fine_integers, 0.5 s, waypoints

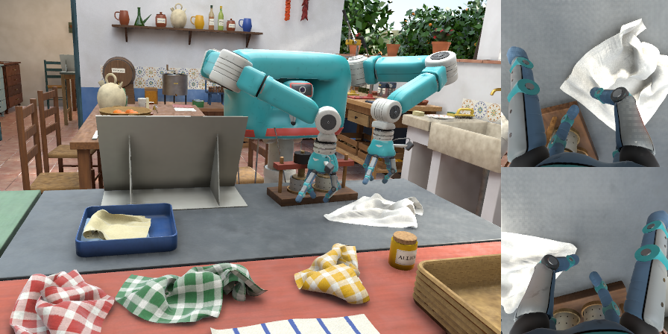R 488 -85 68, -1 0 -100, -89 -45 1, 26, tips 0 -20 123, 96 0 109, 0 20 123, -92 0 112. L 402 164 80, 0 1 -100, 86 51 1, 28, tips 0 20 123, 93 0 112, 0 -21 123, -92 0 112. Base. Camera 1489 -644 452, -91 32 -26, 32 95 4
48819,-8467,6825,26667,-16431,-139,2608,0,-1975,12349,9624,0,10855,0,1973,12333,-9208,0,11214,40176,16421,7996,-15520,-27307,-154,2762,0,2040,12303,9272,0,11161,0,-2063,12322,-9197,0,11223,0,0,0

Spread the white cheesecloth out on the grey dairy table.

48866,-6178,5554,26796,-16303,-34,2612,0,-1982,12348,9638,0,10842,0,1967,12317,-9602,0,10822,38807,18560,7539,-14880,-27664,-138,2757,0,2100,12372,9608,0,10804,0,-2051,12326,-9585,0,10855,-3,0,0
